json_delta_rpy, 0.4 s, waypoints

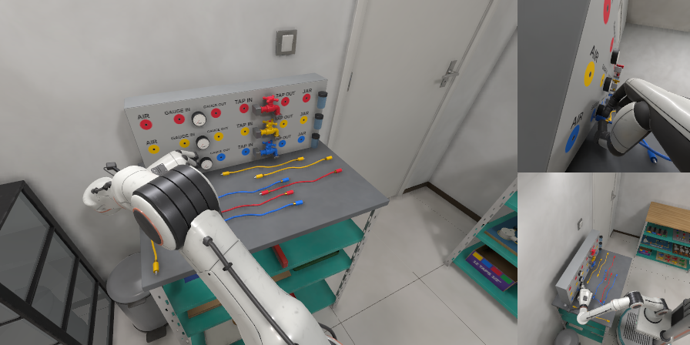R 750 67 45, 45 -57 -68, -2 -77 64, 0, tips 27 52 154, 26 80 157, 9 64 88, -14 61 79, -31 59 72. Base. Head -23 38. Camera 21 123 586, 72 -31 -62, -40 -92 0

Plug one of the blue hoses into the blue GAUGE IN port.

{"arm": {"position": {"x": 0.4, "y": -1.9, "z": 3.1}, "rotation": {"roll": -0.1, "pitch": 1.2, "yaw": 2.0}, "thumb": {"thumb_x": 0.0, "thumb_y": 12.0, "thumb_z": -5.0}, "index": {"index_x": 2.0, "index_y": -12.0, "index_z": -6.0}, "middle": {"middle_x": 0.0, "middle_y": -1.0, "middle_z": 1.0}, "ring": {"ring_x": 0.0, "ring_y": 0.0, "ring_z": 1.0}, "little": {"little_x": 1.0, "little_y": 0.0, "little_z": 1.0}}}
